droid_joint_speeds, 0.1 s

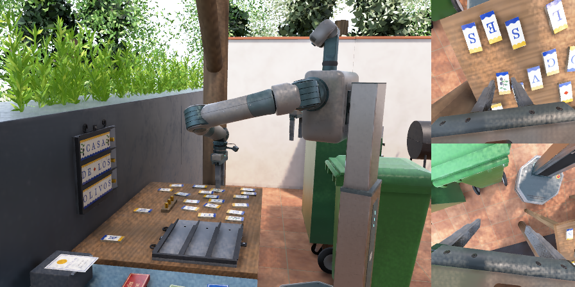R joints 88 88 -92 142 -93 87 -126, 345 -415 1036, 0 0 -100, 0 100 0, 128. L joints 76 30 -105 105 72 -73 95, 534 120 841, 0 0 -100, -27 96 0, 46. Torso joints 799. Base. Camera -401 1556 1367, 55 -82 -18, -83 -56 1

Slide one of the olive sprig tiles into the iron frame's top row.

[0.00, 0.00, 0.00, 0.00, 0.00, 0.00, 0.00, 0.00, -0.08, -0.02, -0.03, -0.08, -0.07, 0.06, -0.07, 0.64, 0.000, 0.000, 0.000, 0.00]
